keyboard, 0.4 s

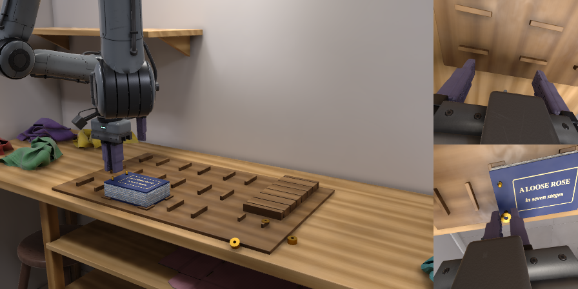R -264 364 1103, 0 100 0, 85 0 -53, 17. L -267 361 1352, 0 100 1, -54 1 -84, 94. Base. Camera 452, 0 27 96, 100 0 0

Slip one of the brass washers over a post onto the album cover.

R> a3 f6 s3 x7 L> f1 s1
